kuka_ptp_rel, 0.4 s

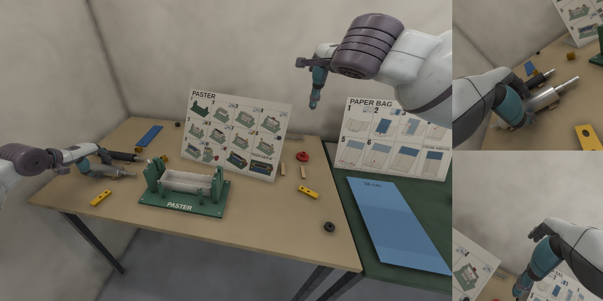R joints 117 66 -73 122 32 -83 73, 779 -346 1156, 46 -17 -87, 82 -30 49, 119, tips 21 -14 152, 30 130 154, 6 130 155. L joints 70 63 -44 93 66 -39 5, 831 424 832, 23 -8 -97, -92 30 -24, 40, tips 21 -29 153, 30 -89 155, 6 -89 155. Torso joints 397. Base. Head -7 39. Camera 234 -10 1359, 77 -9 -63, -11 -99 0

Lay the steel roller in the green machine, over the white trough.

R: PTP_REL {A1 -0.02, A2 0.18, A3 0.03, A4 0.17, A5 0.02, A6 0.03, A7 0.05}
L: PTP_REL {A1 2.00, A2 1.04, A3 -0.74, A4 1.03, A5 0.81, A6 -1.23, A7 0.74}
L: GRIP(21.8)
L: SET_thumb({thumb_x 2.7, thumb_y -28.2, thumb_z -12.2})
L: SET_index({index_x -0.4, index_y 19.6, index_z -8.1})
L: SET_middle({middle_x 0.7, middle_y 10.4, middle_z -3.8})
